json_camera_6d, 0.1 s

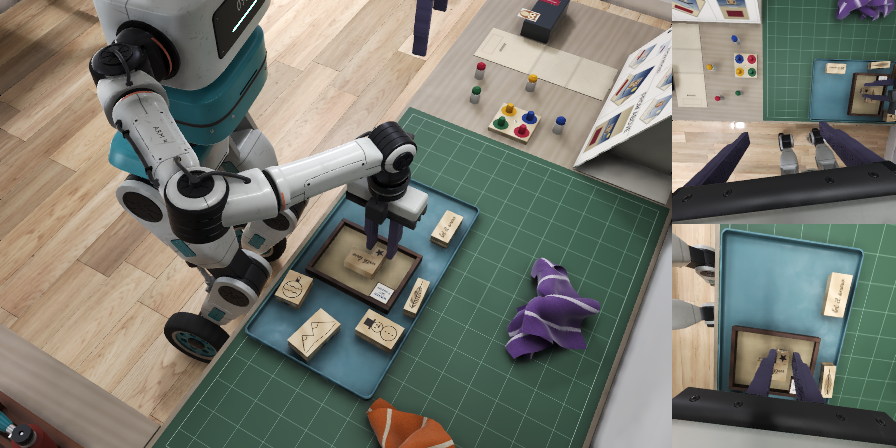R 83 40 1214, 0 60 80, 85 42 -32, 30. L 171 -359 1207, 0 60 80, -35 75 -57, 128. Camera 1865, 0 -60 -80
{"right": {"position": [0.083, 0.040, 1.214], "rotation": [0.521, -0.680, 0.516, 0.853, 0.415, -0.315], "gripper": 0.030}, "left": {"position": [0.171, -0.359, 1.207], "rotation": [0.937, 0.280, -0.211, -0.350, 0.747, -0.565], "gripper": 0.128}}

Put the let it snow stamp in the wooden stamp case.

{"right": {"position": [0.092, 0.026, 1.203], "rotation": [0.616, -0.627, 0.477, 0.788, 0.492, -0.372], "gripper": 0.070}, "left": {"position": [0.171, -0.359, 1.207], "rotation": [0.936, 0.280, -0.212, -0.351, 0.746, -0.565], "gripper": 0.128}}
